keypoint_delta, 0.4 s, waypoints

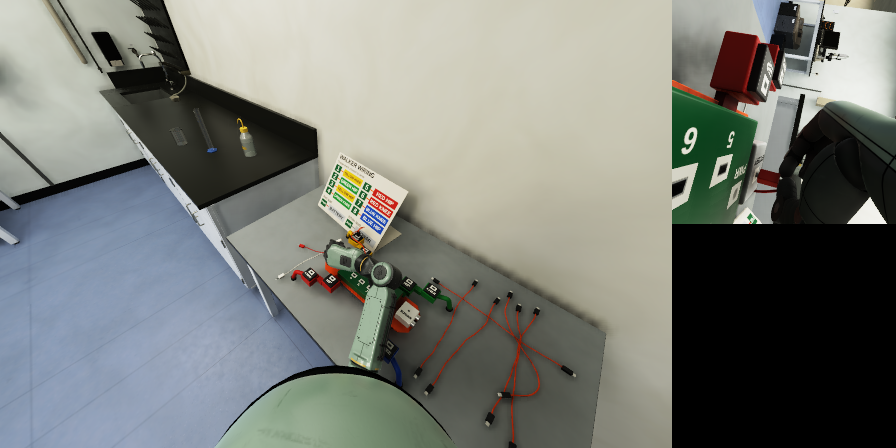R 11 660 546, -3 48 88, -100 -8 1, 0, tips 19 45 128, 25 65 132, 8 53 90, -13 48 79. Base. Head 0 44. Camera 772, 0 69 72, 100 0 0

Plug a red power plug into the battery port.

R501511501500502500500502500t503505500i500500499m500500500r500500500 B500500500
